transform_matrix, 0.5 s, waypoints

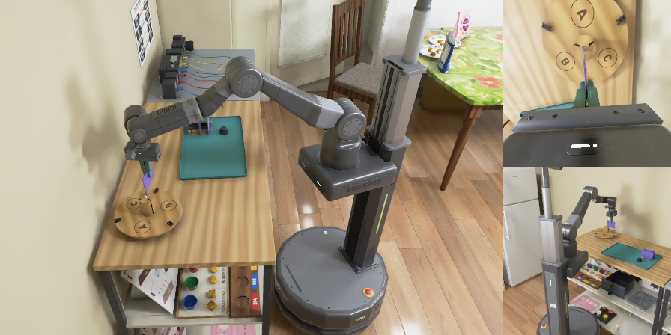R 767 -130 162, 0 1 -100, 90 -44 0, 2. Base. Camera 835 1045 1089, -29 -72 -63, -93 37 0
matrix: 0.442 0.897 0.000 0.767 0.897 -0.442 0.008 -0.130 0.007 -0.003 -1.000 0.162; gripper: 0.002
base: 0.000 0.000 0.000

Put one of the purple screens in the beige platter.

matrix: 0.450 0.893 0.009 0.765 0.893 -0.450 0.001 -0.131 0.005 0.008 -1.000 0.146; gripper: 0.000
